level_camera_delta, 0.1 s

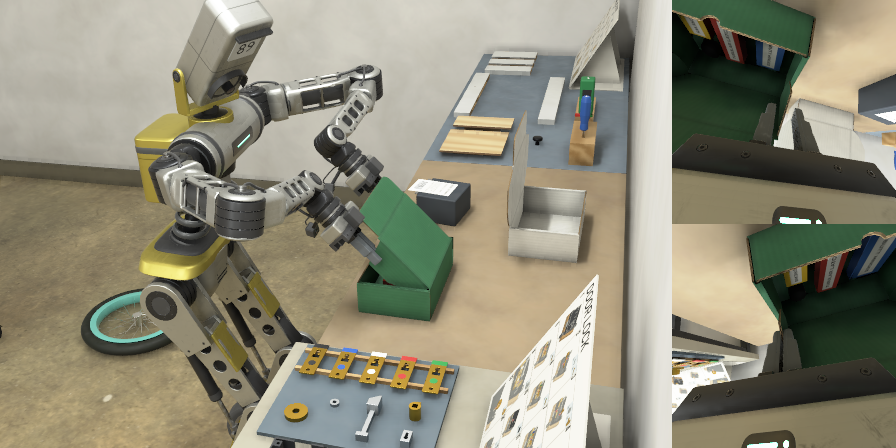R 32 852 1499, 67 71 -23, 36 -4 93, 2. L 84 833 1714, 67 70 -23, 29 4 96, 24. Base. Camera 989, -3 46 89, 100 6 0

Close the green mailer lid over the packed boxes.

R500500500500500500498 L500493514500500501493 B500500500
